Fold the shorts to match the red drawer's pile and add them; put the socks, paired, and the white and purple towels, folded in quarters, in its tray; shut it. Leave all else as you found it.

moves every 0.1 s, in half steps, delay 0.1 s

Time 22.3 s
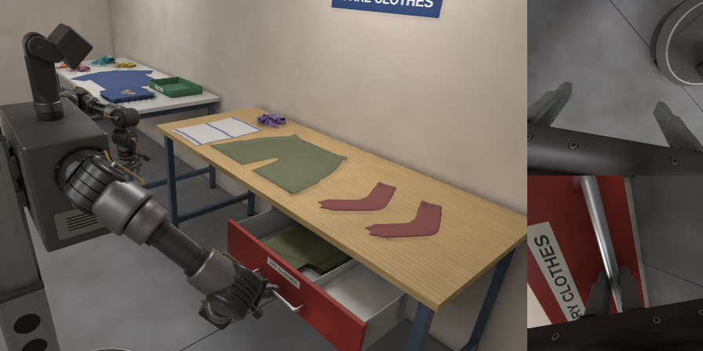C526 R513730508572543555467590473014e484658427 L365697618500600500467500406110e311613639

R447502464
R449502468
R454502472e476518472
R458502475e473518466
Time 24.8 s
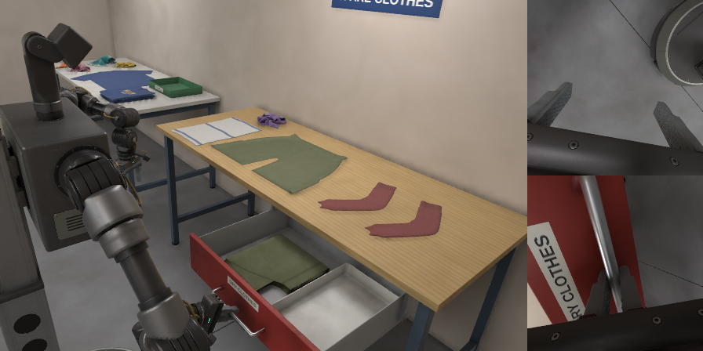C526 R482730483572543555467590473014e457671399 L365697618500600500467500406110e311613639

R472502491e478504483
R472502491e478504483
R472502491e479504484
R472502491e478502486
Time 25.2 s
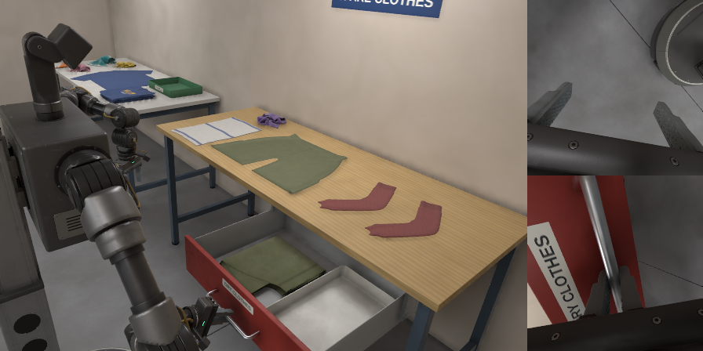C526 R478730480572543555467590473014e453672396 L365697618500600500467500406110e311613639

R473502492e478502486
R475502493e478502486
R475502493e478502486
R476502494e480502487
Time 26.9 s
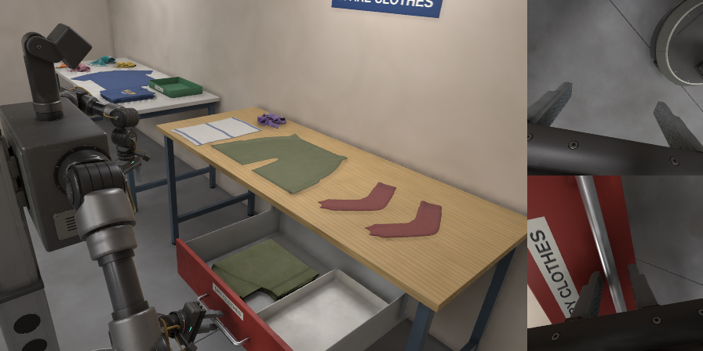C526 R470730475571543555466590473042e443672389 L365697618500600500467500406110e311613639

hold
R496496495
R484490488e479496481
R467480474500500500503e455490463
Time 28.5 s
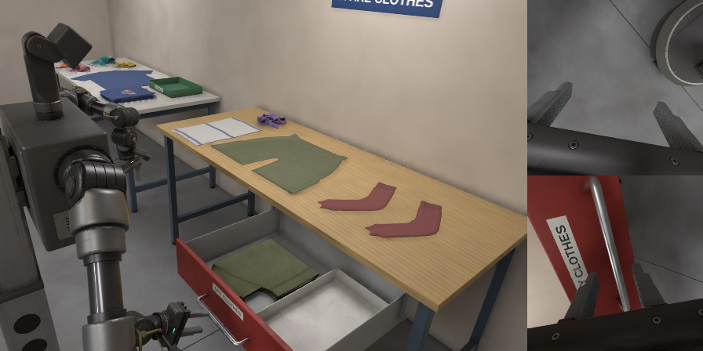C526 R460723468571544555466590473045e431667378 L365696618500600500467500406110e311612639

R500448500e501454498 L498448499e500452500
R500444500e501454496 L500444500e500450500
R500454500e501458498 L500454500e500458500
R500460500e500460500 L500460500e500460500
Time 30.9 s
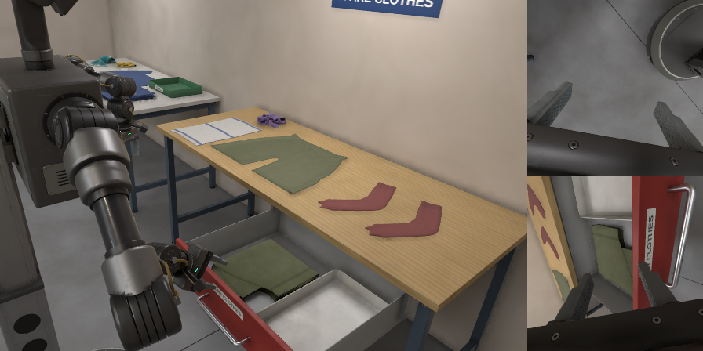C526 R472683471555566552461575447061e451625376 L365667618500600500467500406110e311583639

R521474509479486514500
R519476508480486512500
R515480507483486512500
R512482501483488512500
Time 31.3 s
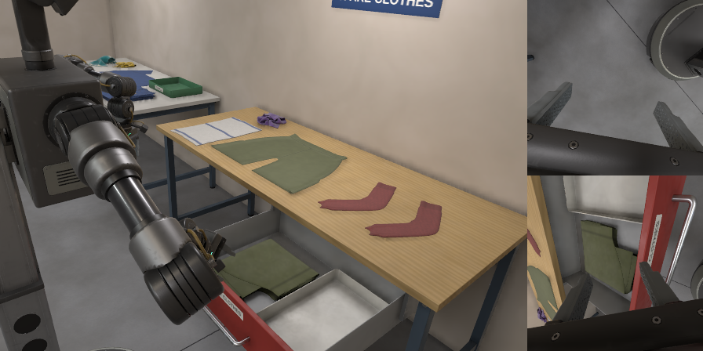C526 R477677473544577546461563433064e467609378 L365667618500600500467500406110e311583639

R511484499483490512504e563436536
R514484498483490512500e562450551
R517484498481488515500
R518484499478486516500
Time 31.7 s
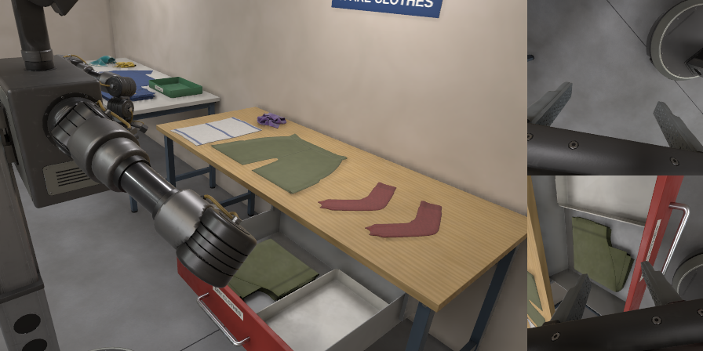C526 R479673474535584541462552424068e479596384 L365667618500600500467500406110e311583639

R520484498475486516500
R517484501473486515504
R516484499473486515500
R512484501475486516500
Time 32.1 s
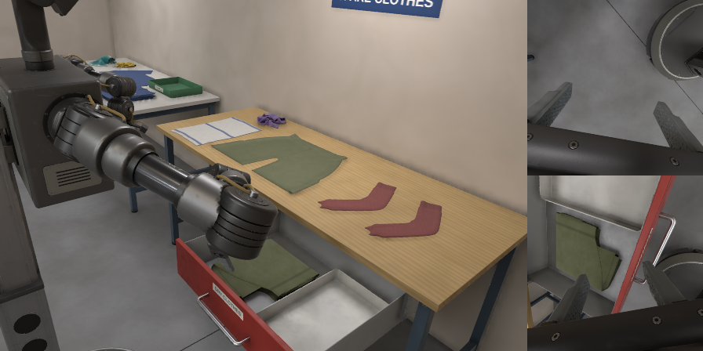C526 R484669473522594527467533412072e490590398 L365667618500600500467500406110e311583639

R510484500475486516500e531470557
R507486501475486516503e532464553
R507486501475484516500e528464555
R506488499476484514500e524470551
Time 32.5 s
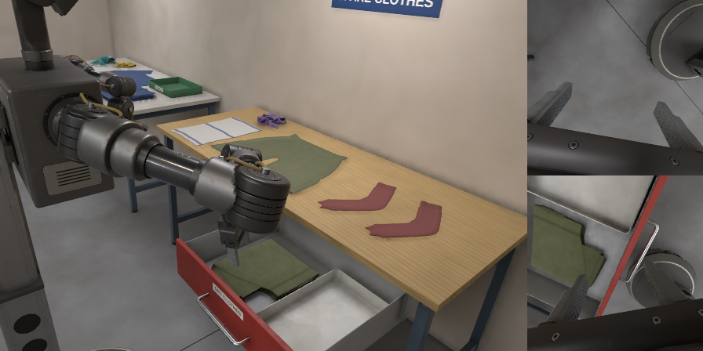C526 R486666473509599512474514404075e496584409 L365667618500600500467500406110e311583639

R504490498476486514500e522466553
R502492497480488512500e517470543
hold
R498498499496498502503
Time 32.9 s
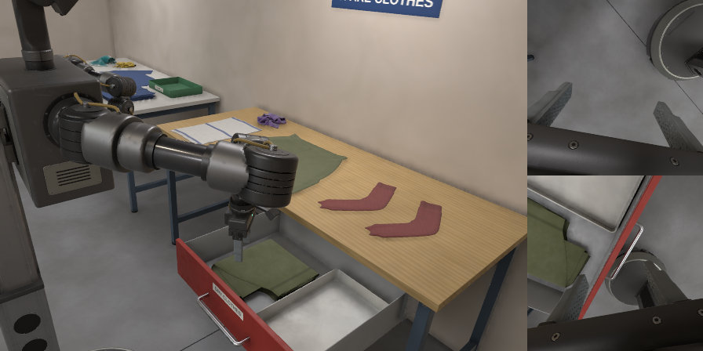C526 R487664473500600500482500402075e500579417 L365667618500600500467500406110e311583639

R498502499500500500500
R500500500
R500500500
hold
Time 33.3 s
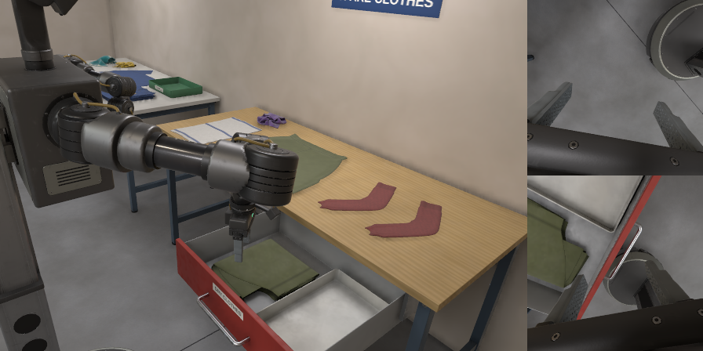C526 R487664473500600500482500402078e500579417 L365667618500600500467500406110e311583639

hold
B500500502
B500500508
B500500518
B500500529
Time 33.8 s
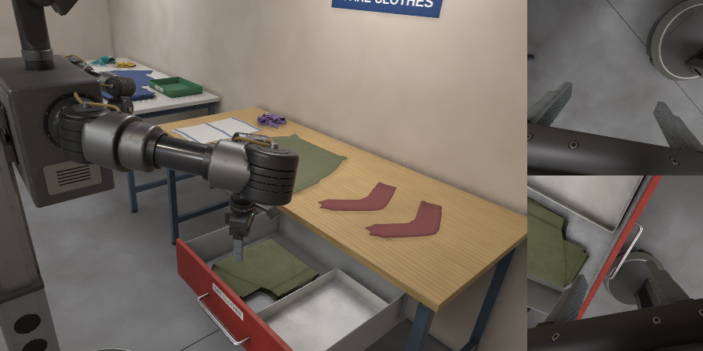C526 R487664474500600500483500402078e500579418 L364667618500600500467500405110e310583639

L497500503 B500500538
R497498503 L496500502 B500500546
B500500555
R499500501 B500500561
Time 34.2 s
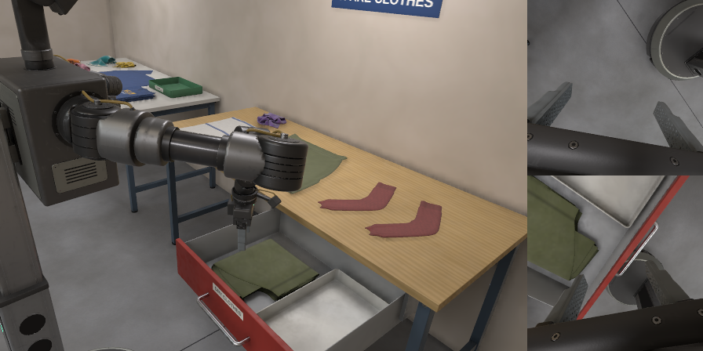C526 R487664488500600500493500400078e506579434 L349667618500600500478500403110e294583633

B500500568
L497500500 B500500573
B500500579
R498498501 B500500580
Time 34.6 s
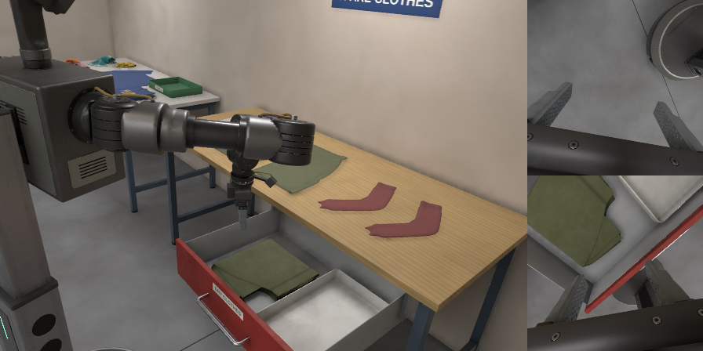C526 R484664514500600500513500401078e513579465 L323667614500600500497500400110e265583618

B500500583
B500500583
R500500500 B500500582
B500500580
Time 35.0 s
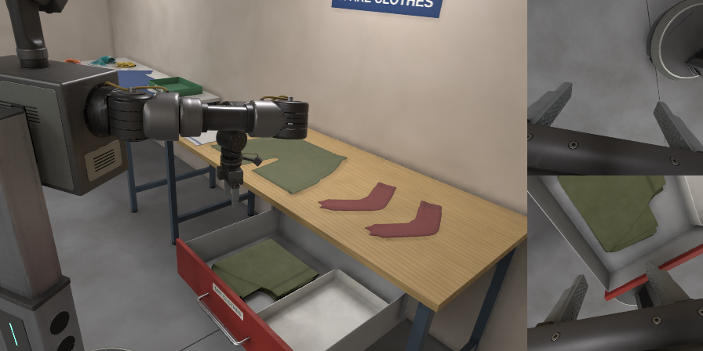C526 R472664544500600500536500407078e513579504 L292667603500600500521500402110e236583592

B500500576
B500500573
B500500567
B500500559
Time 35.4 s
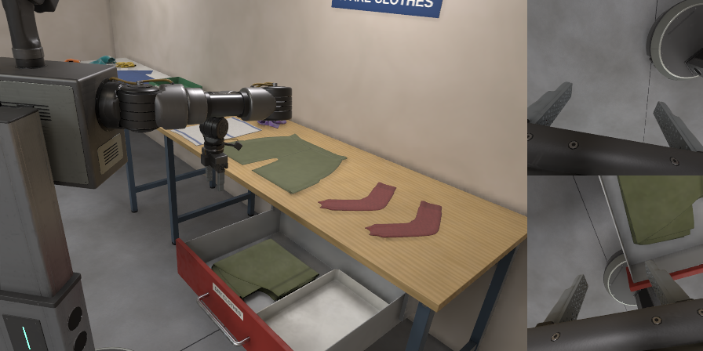C526 R456664570500600500557500418078e504579539 L267667585500600500543500410110e214583562

R502500498 L502500500 B500500552
B500500544
L502500502 B500500534
R502500500 B500500524
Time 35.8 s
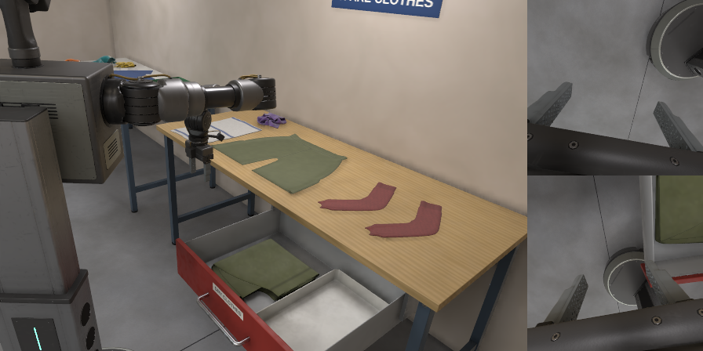C526 R441664584500600500569500428078e494579562 L252667570500600500557500418110e204583539

B500500514
R504500498 L504498502
B505500495
B513500485
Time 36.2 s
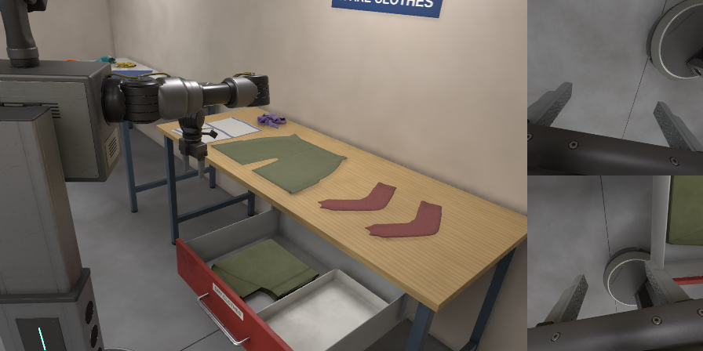C526 R436664588500600500572500431078e490579569 L248667565500600500561500421110e201583532

L500500502 B522500476
R502504506 L500502506 B530499468
L502502508 B537499459
B545498451
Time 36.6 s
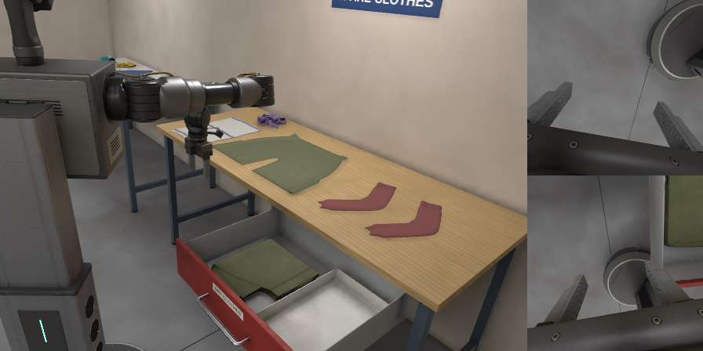C526 R442664591500600501568500427078e495579568 L253667580500600500556500417110e204583550

B551498446
B556497440
R502502502 B561496435
L502500502 B566496429
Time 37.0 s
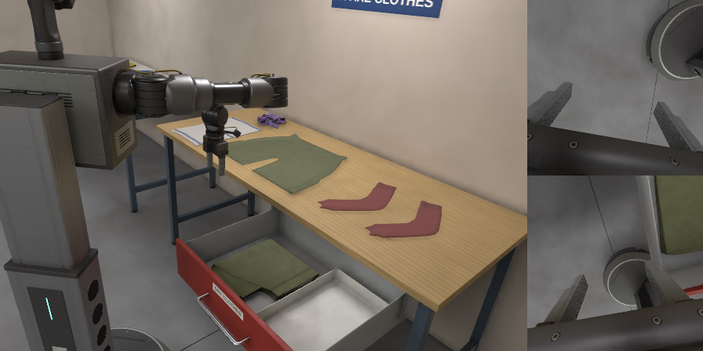C526 R458664597500600501556500417078e506579566 L269667616500600500542500409110e217583594

R504502501 B568496429
B570495426
R501500498500502500500 B573495422
B572495424
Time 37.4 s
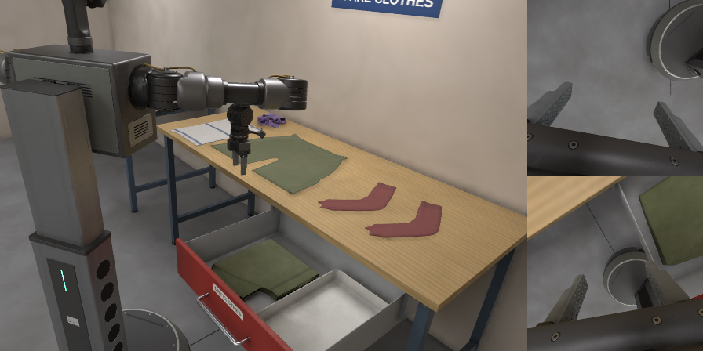C526 R481664601500600500536500407078e521579560 L301667661500600500521500402110e245583650

R501500497 B572495424
L502500499 B570495425
B567495429
B563496434
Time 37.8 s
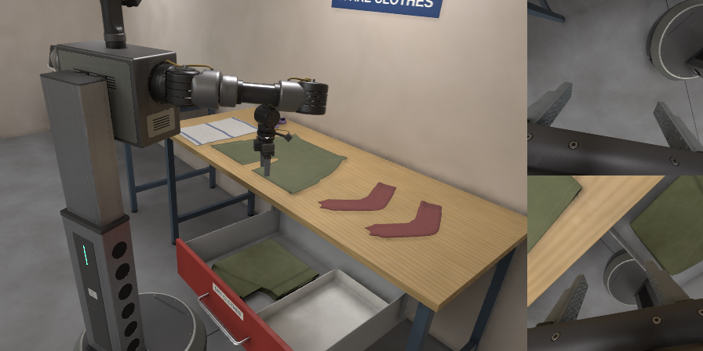C526 R505664600500600500514500401078e535579551 L343667699500600500499500400110e286583701

B559496439
B553497445
B546497452
B540498459
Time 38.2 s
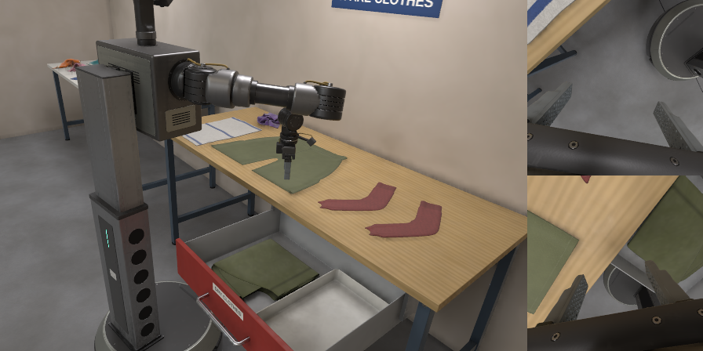C526 R525664595500600500495500400078e545579541 L385667723500600500480500402110e329583736

R499498499 B532498467
L494498497 B524499475
R496498499500498500500 B516499483
R494498501 B508499492
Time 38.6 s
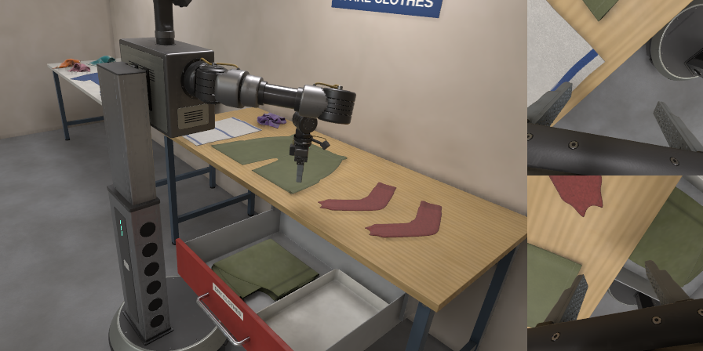C526 R536664591500600500484500401078e550579535 L410667732500600500470500405110e355583751

L494498498 B506499502
B512499515
B522500531
R505502507 L503504505 B532500548
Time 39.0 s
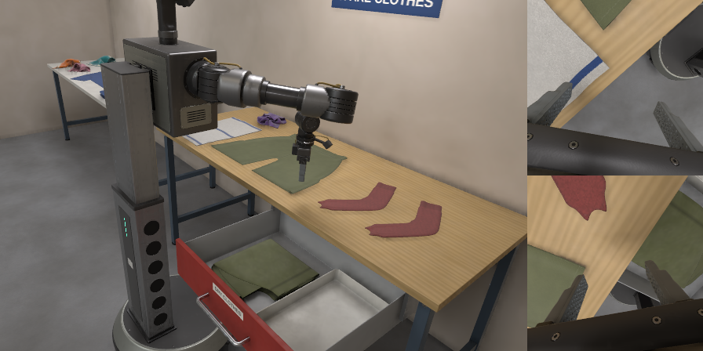C526 R538664593500600500485500401078e554579539 L411666734500600500470501405110e358583754

R506504511 B541501562
B547502572
R500500506 B550503578
R496496501 L494500500 B552504580
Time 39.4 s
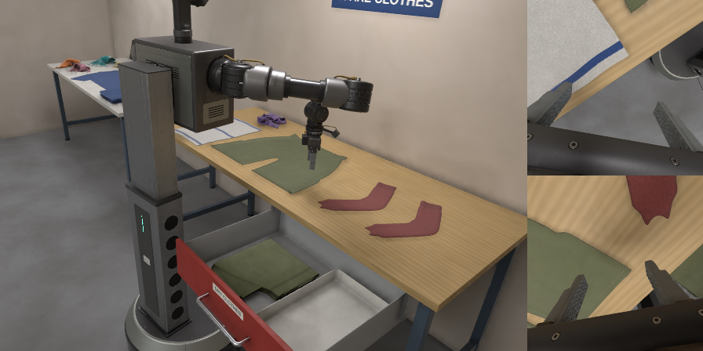C526 R550665626500600500501500400078e573579573 L403667745500600500485500401110e346583756

B551504578
B549504574
B543503563
B535502551
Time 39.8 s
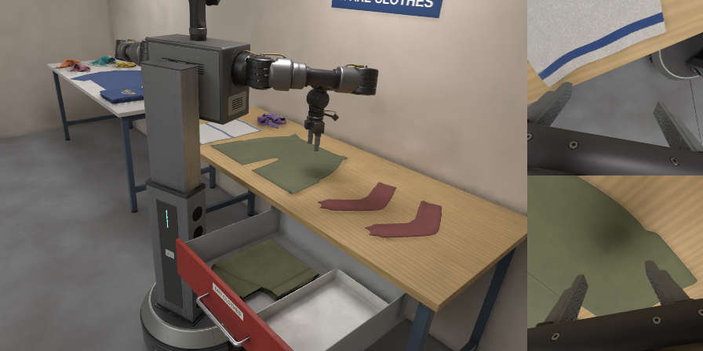C526 R556664672500600500522500403078e590579626 L386667756500600500507500400110e329583754

R499498494 B525502538
L499496494 B514501523
R500498489 L500496494
L503496497
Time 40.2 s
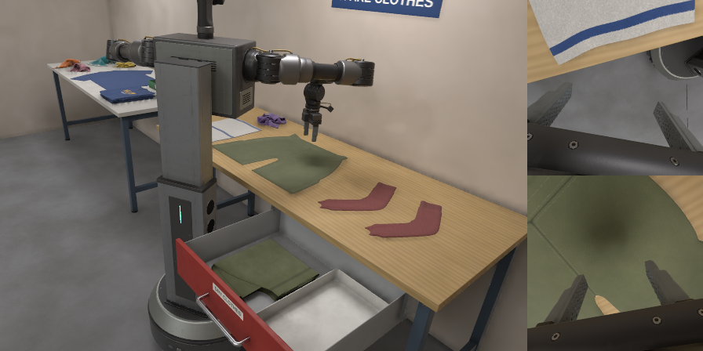C526 R555664697500600500534500406078e595579655 L377667760500600500519500402110e320583751

hold
hold
hold
hold
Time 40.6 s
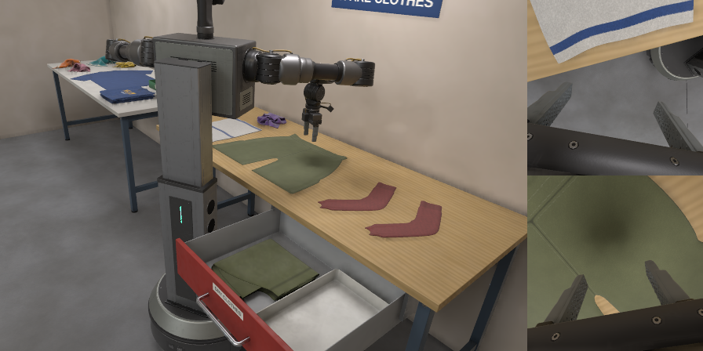C526 R556664696500600500534500406078e595579654 L378667760500600500518500402110e321583751

hold
hold
hold
hold
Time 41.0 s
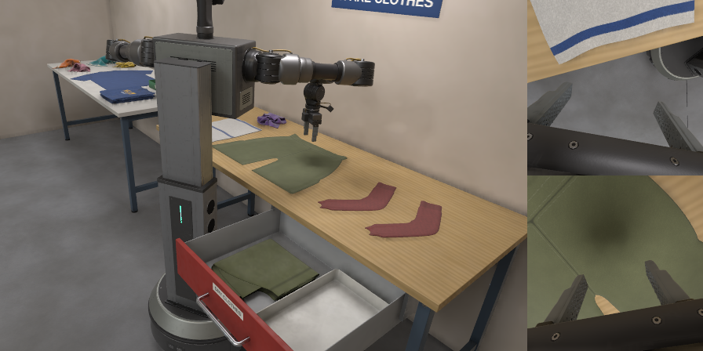C526 R556664696500600500533500406078e595579654 L378667760500600500518500402110e321583752

E499501
E484509
E456525
E426541
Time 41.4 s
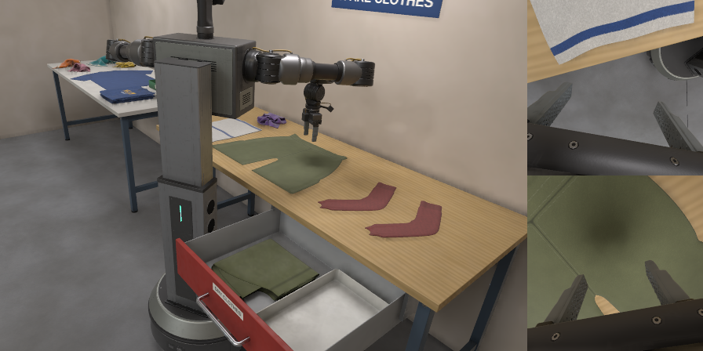C526 R556664696500600500533500406078e595579654 L378667760500600500518500402110e321583752

E409551
E415547
E442533
hold
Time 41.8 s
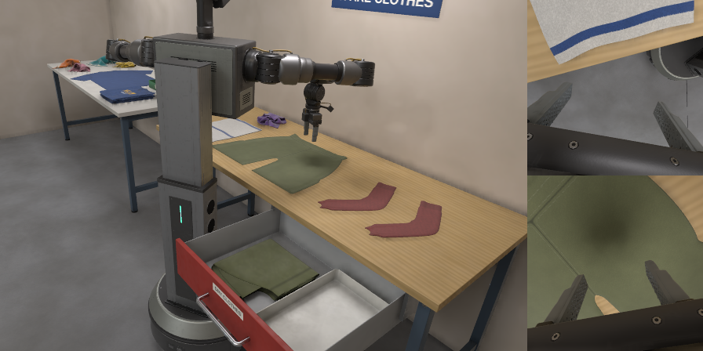C526 R556664696500600500533500406078e595579654 L378667760500600500518500402110e321583752

hold
hold
hold
hold
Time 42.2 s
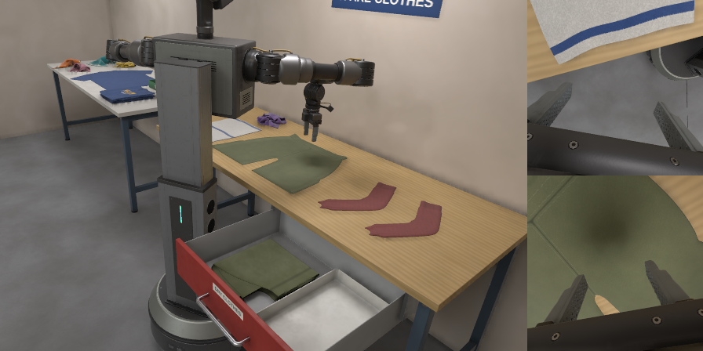C526 R556664696500600500533500406078e595579654 L378667760500600500518500402110e321583752

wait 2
R500508500e500508500 L500508500e500508500
R500522500e500522500 L500522500e500522500
R500540500e500538500 L500540500e500538500
R500552500e500548500 L500552500e500548500
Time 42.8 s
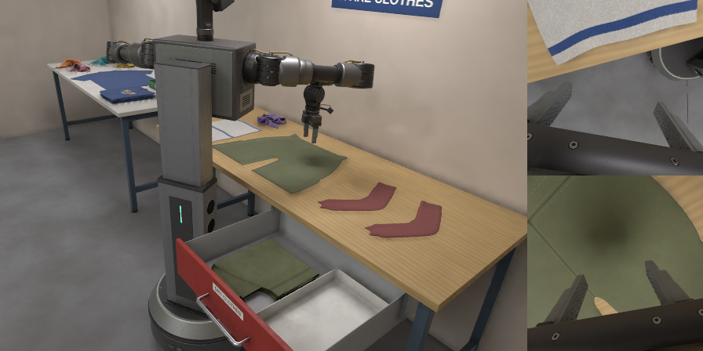C526 R556667696500600500533500406078e595581654 L378670760500600500518500402110e321585752

R500556500e500552500 L500556500e500550500
R500550500e500550500 L500550500e500548500
R500546500e500548500 L500546500e500548500
R500542500e500544500 L500540500e500546500
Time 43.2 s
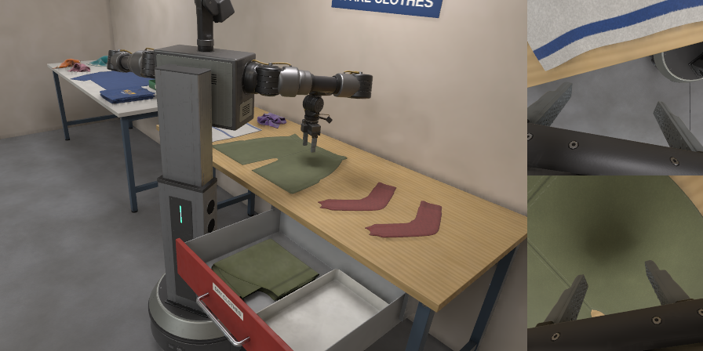C526 R556679696500600500534500406078e595591654 L378681760500600500518500402110e321595752

R500532500e501538499 L500532500e500540500
R500516500 L500518500
hold
hold
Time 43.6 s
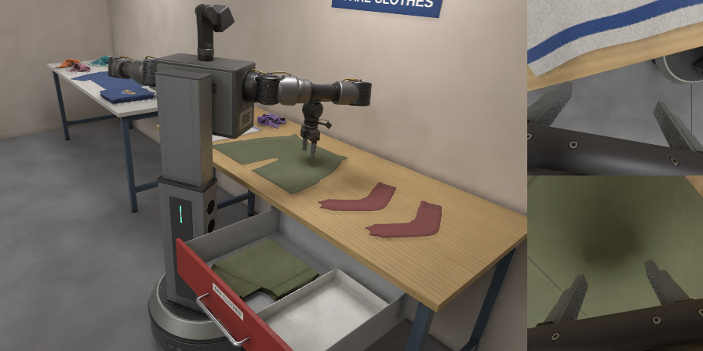C526 R556684696500600500533500406078e595599654 L378687760500600500518500402110e321603752

hold
hold
R487494532501496499497e491484537 L528490496500512500496e524494521
R478486563503492497500e480464573 L556482489500524500491e553476545
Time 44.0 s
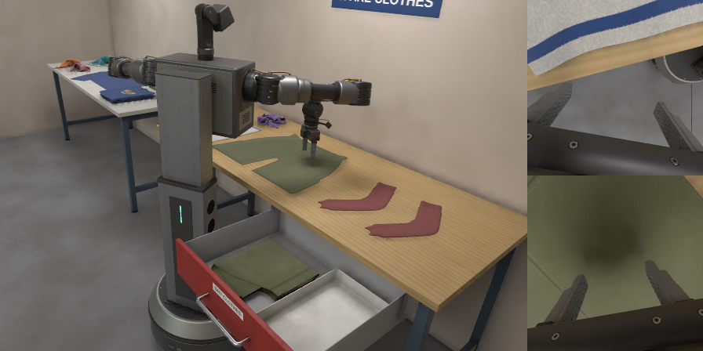C526 R555684696500600500534500406078e595599654 L378687760500600500518500402110e321603752

R476482581501492496500e469452588 L569478489500530500500e565466553
R479484580501492496500e463450585 L569480489500532500492e572462552
R480486576503492494500e461450578 L567482485500530500500e573460547
R480486576504490496500e460462571 L567484482500530500496e579456544
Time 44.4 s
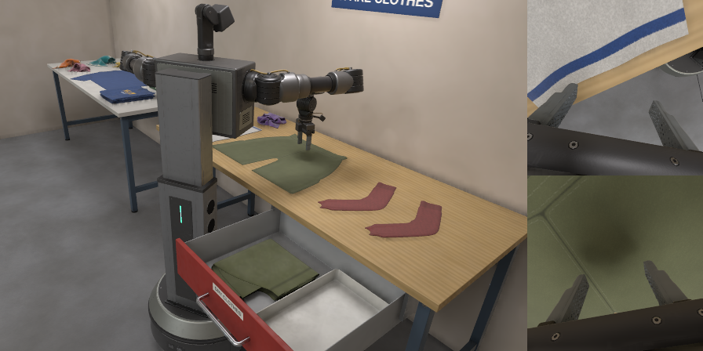C526 R551681712503600501539500408075e589590670 L392682758500600500496500400097e333597761

R483490576504492496497e461478564 L564486483500530500500e583458537
R484492577503492497500 L566490484499530501496e585458537
R485496576501492496500 L566494484499530501500e585470531
R487498574503490494500 L564496485499530499495e580484521
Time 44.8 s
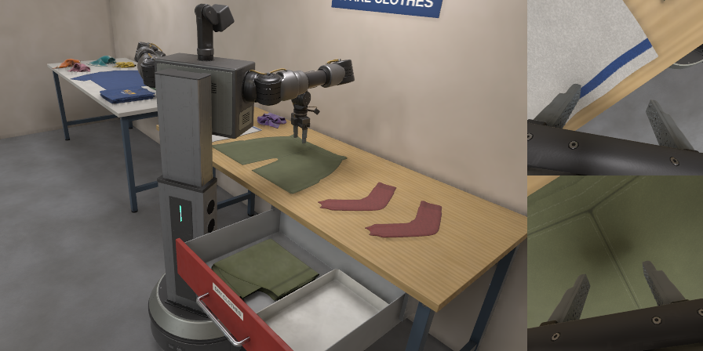C526 R547679730506600504546500411072e579584687 L407680754499600500472500404089e355587771

R488500573504490496500 L563498481499530499500e580478519
R490500574504492496497 L564500480500530500495e587482517
R492504574504492496500 L561502480500530500500e581494511
R494506575504490496500 L564504480500530500496e578502509
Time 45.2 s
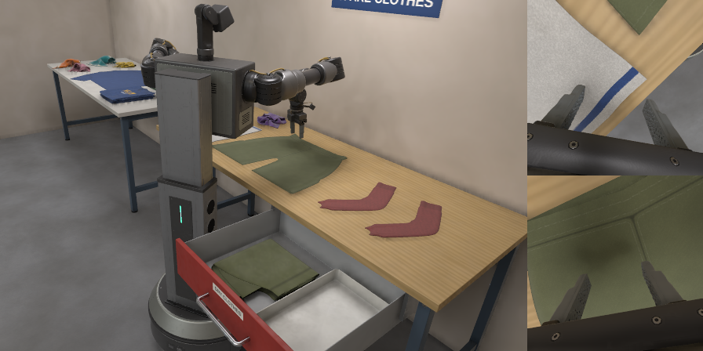C526 R545679744509599506551500414069e573584695 L419680750499600500454500411079e369584774

R495508577504490496500 L563506481500530500500e575504506
R497510575504492496500 L563508478500530500495e575508503
R498514574503492494500 L563510478499530499500e575508498
R501516574503492494496 L561514477499530499495
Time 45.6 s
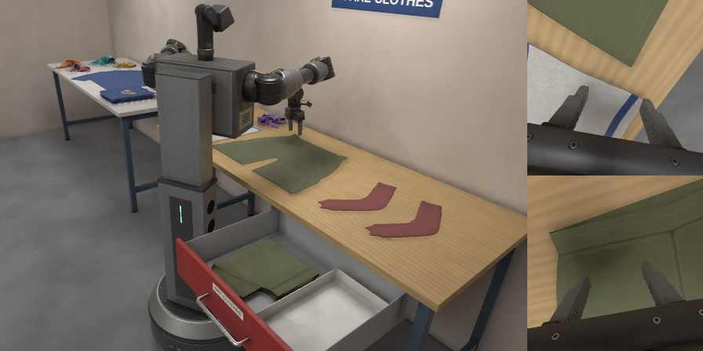C526 R544681761512599508557500418069e560587706 L433682745499600500434500425070e389585775

R502518575504492496500 L561516477501530499500
R502518569504492496500 L558516477501528499500
R502512542503494497500 L536510484500518500500
L514504494
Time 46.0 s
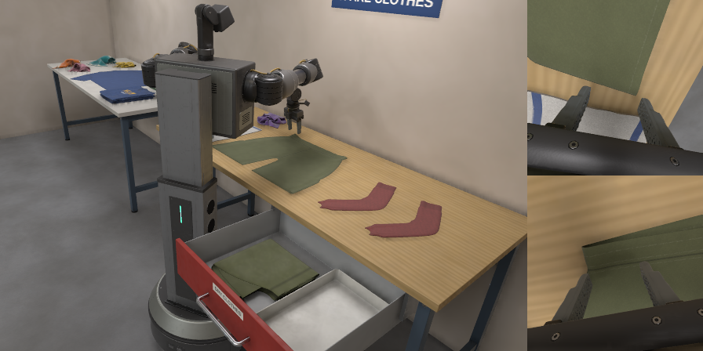C526 R545685774514599510561500421065e551590713 L444684741500600500422500438065e400587774

hold
hold
hold
R501500501
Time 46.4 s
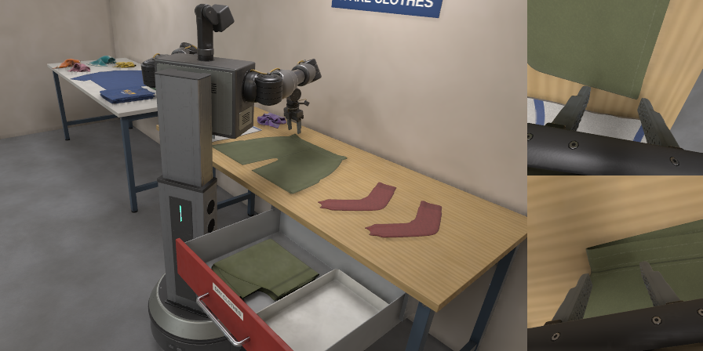C526 R545685775514598511561500421065e549591714 L444685741500600500421500439065e402588773

hold
hold
hold
R493522510500500500497 L501522501
R487544520500500500494 L504546504
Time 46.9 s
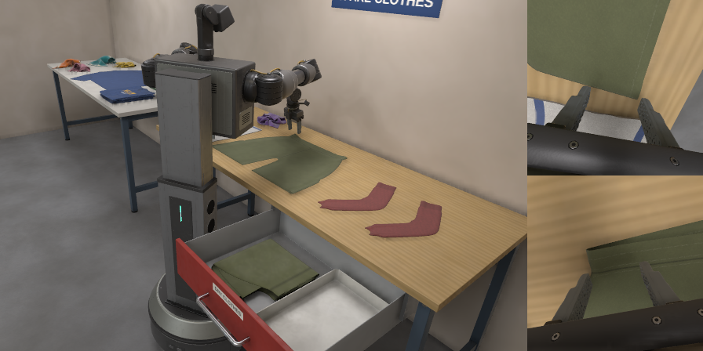C526 R545685775514598511561500421065e549591714 L444685741500600500421500439065e402588773

R486550522 L506552505
R492540517 L505542507
R496530507 L501530501
R500520500 L500520497
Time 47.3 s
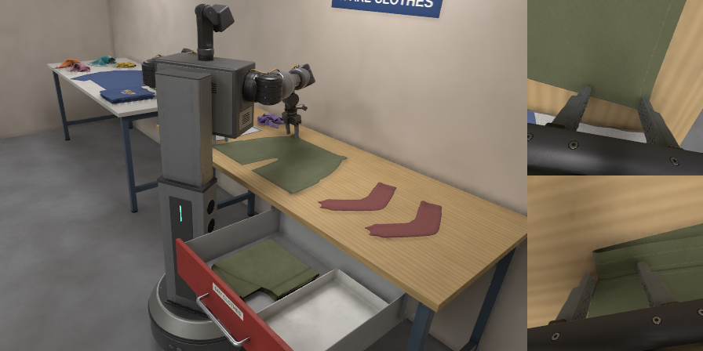C526 R543694779514598510561500421059e542600717 L445695742500600500421500439065e403597773

R499514499 L501512499
R500510500 L500510500
R500510500
hold
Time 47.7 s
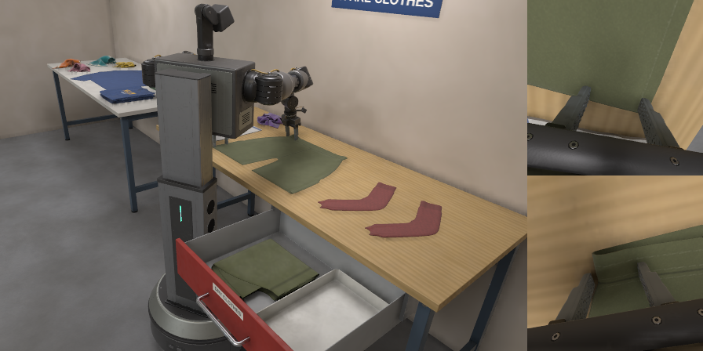C526 R542696779514598511561500421059e541601717 L445696742500600500421500439065e403598773

hold
R501510499501500501493 L504508501500500500490
R503510494501500501486 L507508504500500500490
R504510493 L509508505501500499490
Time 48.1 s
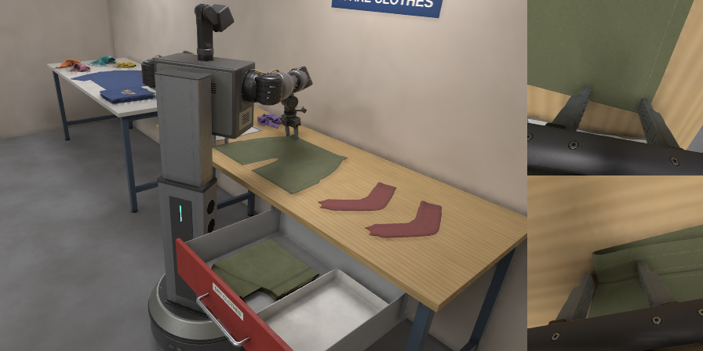C526 R542696779515598511561499421059e541601717 L446696742500600500421500439065e403598773

R504510496500500503490 L507508507500500500490
R506510497 L509506508500500500490
R504510498501500501490 L509506508501500499490
R504508496500500500490 L507506507500500500490
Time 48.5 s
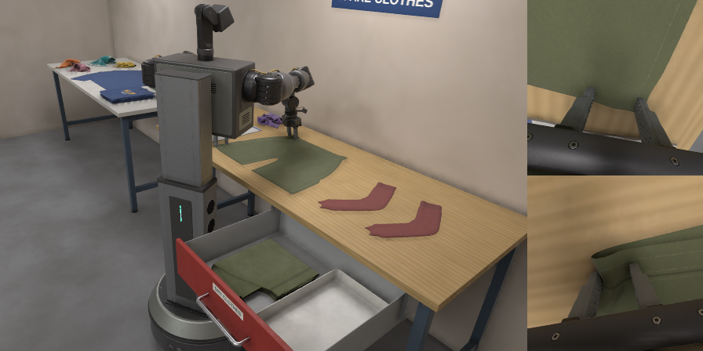C526 R543696778514598511561500421039e542600717 L447696743500600500421500439046e403598773

R504508496501500501494 L509506508500500500490
R504508496 L509506508500500500490
R506508497500500503493 L508506510501500499490
R507508495 L506506508501500499490
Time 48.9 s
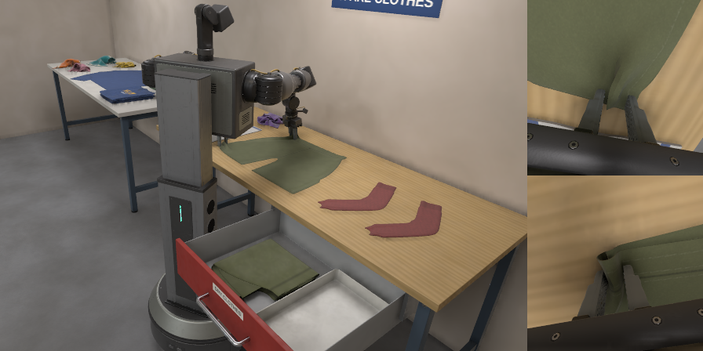C526 R544696777515598511561500421024e545600716 L448696744500600500421500439027e404598773

R507508495500500500494 L506506508500500500490
R508508494 L507506507500500500493
R507508495500500500494 L507506507500498500492
R508508494500500500495 L507506507500498500495
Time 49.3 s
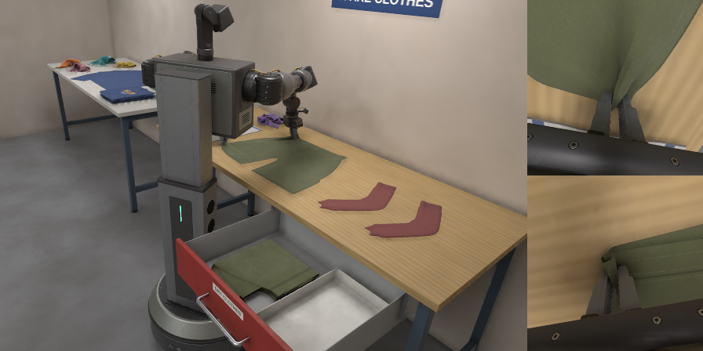C526 R545696776514598511561500421011e546600715 L450696745500600500421500439011e405598773

R507508495 L505506507
hold
hold
R504508498500500500490
